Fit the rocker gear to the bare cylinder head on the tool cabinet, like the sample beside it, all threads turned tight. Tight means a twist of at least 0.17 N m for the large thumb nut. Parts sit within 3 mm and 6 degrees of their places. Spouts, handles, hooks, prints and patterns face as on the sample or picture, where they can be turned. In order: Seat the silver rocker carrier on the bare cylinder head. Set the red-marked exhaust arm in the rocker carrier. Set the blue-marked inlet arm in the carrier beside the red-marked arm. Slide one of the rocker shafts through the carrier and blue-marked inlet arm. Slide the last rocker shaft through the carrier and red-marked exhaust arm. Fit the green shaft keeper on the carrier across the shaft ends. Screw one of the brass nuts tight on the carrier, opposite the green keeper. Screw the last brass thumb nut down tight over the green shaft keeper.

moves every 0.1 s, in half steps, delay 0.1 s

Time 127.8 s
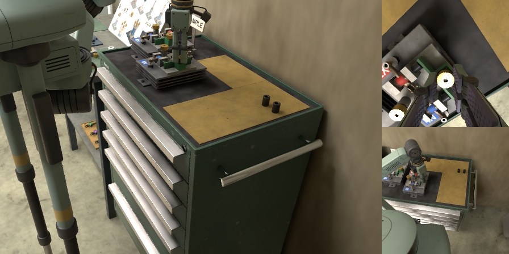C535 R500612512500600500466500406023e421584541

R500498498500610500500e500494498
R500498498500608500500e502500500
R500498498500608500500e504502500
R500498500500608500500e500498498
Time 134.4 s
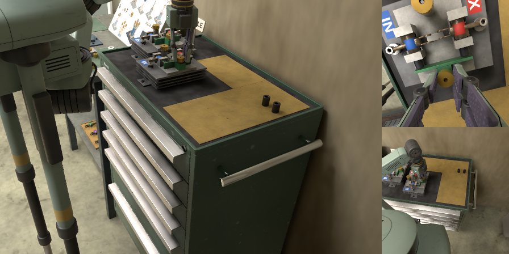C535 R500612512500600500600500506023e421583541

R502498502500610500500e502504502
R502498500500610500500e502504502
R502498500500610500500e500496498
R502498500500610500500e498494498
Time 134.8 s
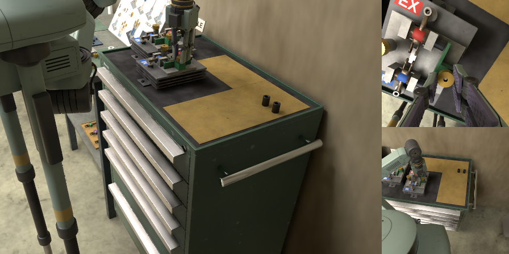C535 R500612512500600500571500430023e421584541

R502498500500608500500e500500500
R502498500500608500500e502502502
R502498500500610500500e500498500
R502498500500610500500e498496498
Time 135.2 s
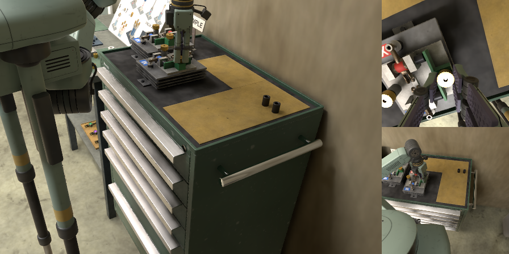C535 R500612512500600500497500400023e421584541

R502498500500612500500e494490494
R502498500500608500500e496492496
R502498498500608500500e500498500
R500498498500610500500e500498500
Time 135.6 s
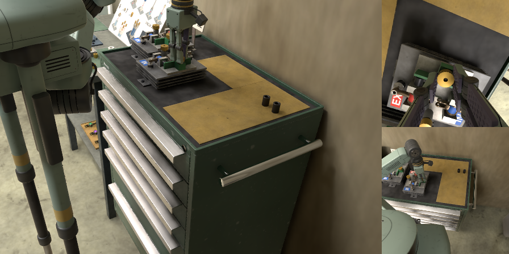C535 R500612512500600500431500428023e421583541

R500498498500612500500e498496498
R500498500500610500500e502500500
R500498500500610500500e504504502
R500498500500610500500e500500500
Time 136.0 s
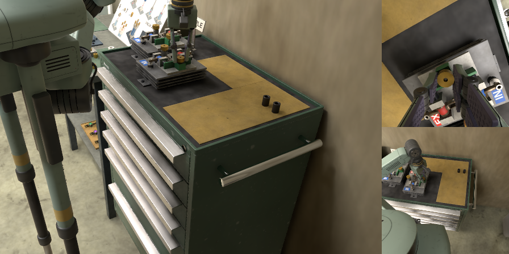C535 R500612512500600500401500513023e421584541

R500498500500610500500e500496498
R500498500500612500500e502500500
R500498500500610500500e504504502
R500498500500608500500e504504502
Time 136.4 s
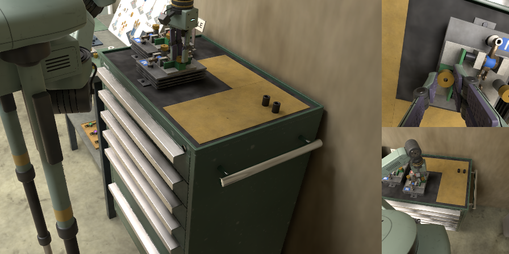C535 R500612512500600500443500582023e421584541

R500498500500612500500e510512506
R500498500500602500500
R500498500500564500500
hold
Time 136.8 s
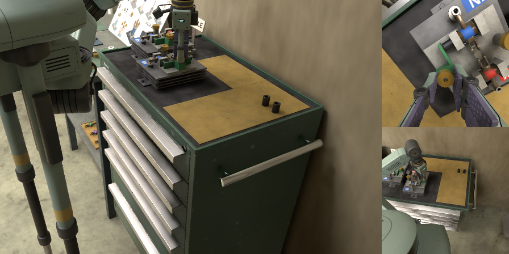C535 R500612512500600500516500599023e424589543

hold
R500498500500500500500
hold
R500498500500498500510
R500498500500492500508
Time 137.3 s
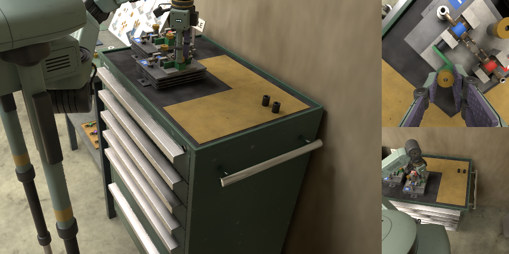C535 R500612512500600500520500598023e425589543

R500498500500482500500
R500500500500448500500e479468487
R500500500500414500500
R498500500500398500500
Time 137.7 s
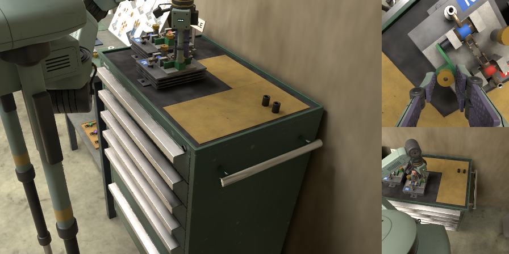C535 R500612512500600500501500600031e423586542

R500500500500396500500e469442467
R500500500500398500500e479458475
R500500500500396500500e490482488
R500500500500396498500e496494496
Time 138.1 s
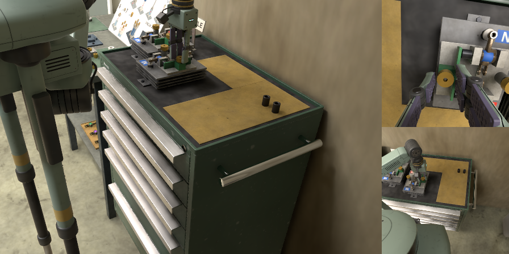C535 R500612512500600500430499572031e417575536

R500500500500396500500e498502502
R500500500500394500500e502504502
R500500500500394500500e498500500
R500500500500396500500e498498498
